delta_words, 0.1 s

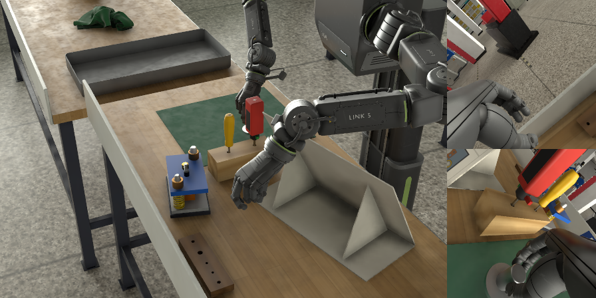R 77 1024 1671, -2 100 -3, -46 -3 -89, 19, tips 13 22 104, 20 54 106, 5 54 105, -8 33 51, -18 33 46. L 50 796 986, 0 100 0, 92 0 40, 24, tips 13 -21 105, 20 -58 106, 5 -58 105, -9 -34 55, -19 -34 49. Base. Camera 1093, 0 56 83, 100 1 0

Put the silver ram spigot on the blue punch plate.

R left 47 up 36 near 20 cw 1 close 15t501509498i499495499m500497499r500501499l500501498 L right 0 tipaway 0 open 1t499500500i500500500r500500500l500500500 B500500500
